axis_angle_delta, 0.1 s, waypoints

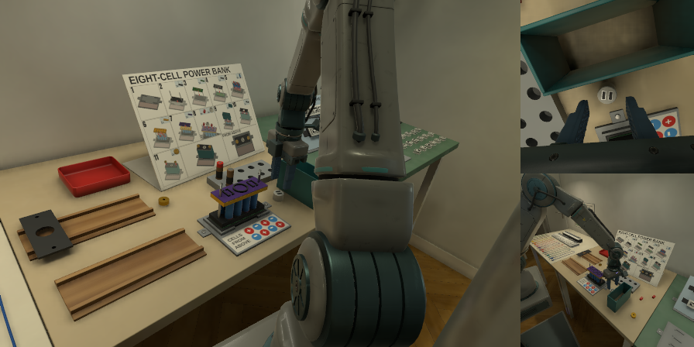R 481 -267 862, 0 0 -100, -100 6 0, 45. Camera -66 250 1282, 68 -55 -48, -58 -81 12

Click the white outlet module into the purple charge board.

position: -0.1 0.1 -2.1; rotation: -0.63 -0.68 0.38 0.1
